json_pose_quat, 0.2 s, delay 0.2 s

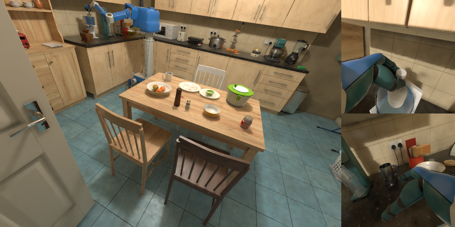R 478 -201 171, 39 73 -56, 88 -47 0, 96, tips 15 -12 123, 21 106 124, 4 106 125. L 671 478 379, 66 -47 -58, -66 -74 -16, 9, tips 14 -33 124, 21 -57 125, 4 -58 125. Base. Camera -1747 2121 525, 36 -73 -58, -85 -51 12
{"right": {"position": [0.478, -0.201, 0.171], "rotation": [0.242, -0.757, -0.456, -0.401], "gripper": 0.096, "thumb": [0.015, -0.012, 0.123], "index": [0.021, 0.106, 0.124], "middle": [0.004, 0.106, 0.125]}, "left": {"position": [0.671, 0.478, 0.379], "rotation": [0.095, 0.818, -0.351, 0.446], "gripper": 0.009, "thumb": [0.014, -0.033, 0.124], "index": [0.021, -0.057, 0.125], "middle": [0.004, -0.058, 0.125]}, "base": [0.000, 0.000, 0.000]}

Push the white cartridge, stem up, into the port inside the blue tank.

{"left": {"position": [0.679, 0.479, 0.325], "rotation": [0.112, 0.835, -0.345, 0.414], "gripper": 0.000, "thumb": [0.016, -0.047, 0.120], "index": [0.021, -0.051, 0.123], "middle": [0.004, -0.052, 0.122]}}
